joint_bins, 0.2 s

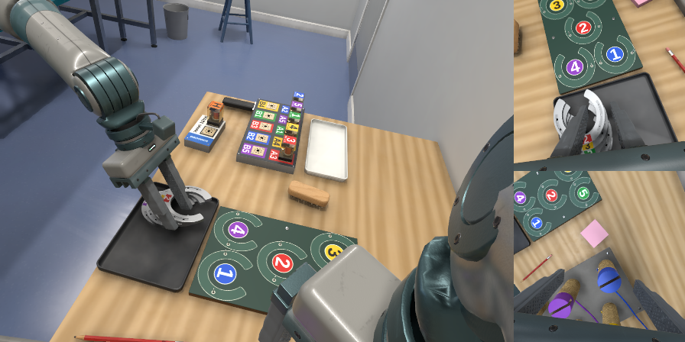R joints -27 126 18 102 120 -72 21, 532 -489 1050, 0 0 -100, 0 -100 0, 128. L joints 83 15 -94 98 72 -63 24, 614 -104 854, 19 -36 -91, -88 -47 0, 42. Torso joints 667. Camera 436 -454 1355, 53 49 -69, 76 -64 13

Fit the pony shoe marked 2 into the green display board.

128 128 128 128 128 128 128 255 128 128 128 128 129 128 128 4 128
